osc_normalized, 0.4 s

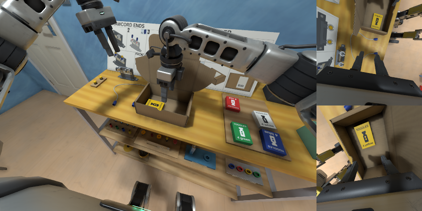R 449 48 114, 0 0 -100, 97 -23 0, 68. L 506 275 238, -3 -24 -97, -99 12 0, 32. Base. Head 12 47. Camera 118 17 395, 67 14 -73, 21 -98 0

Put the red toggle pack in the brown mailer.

[-0.146, -0.635, 0.016, 0.004, 0.000, -0.254, -0.23, 0.000, 0.000, 0.000, 0.000, 0.000, 0.000, 0.42, 0.000, 0.000, 0.000, 0.000, 0.000]
